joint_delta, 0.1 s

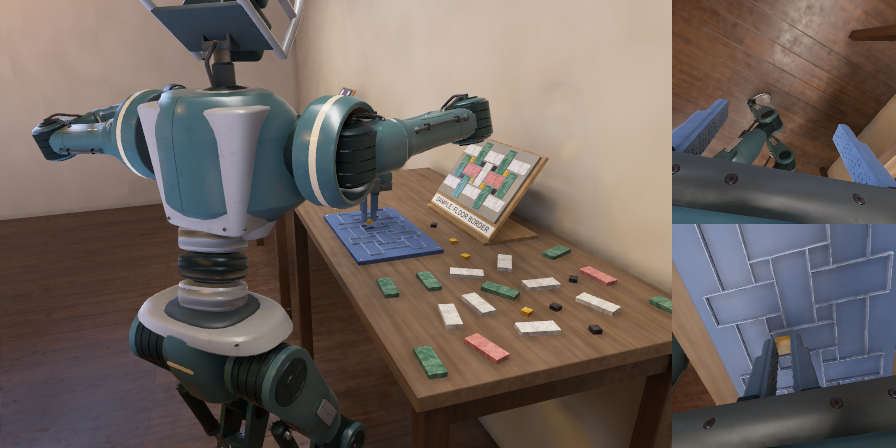R joints 94 25 -105 97 -87 76 26, 447 -71 49, -1 0 -100, 72 -70 -1, 15. L joints 132 100 -118 127 -87 104 -90, 293 412 151, 0 0 -100, 86 -50 0, 110. Torso joints 399. Base. Camera -614 -585 485, 81 47 -36, 49 -87 -3

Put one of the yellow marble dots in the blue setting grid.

R493468504472495497510485 B500500500
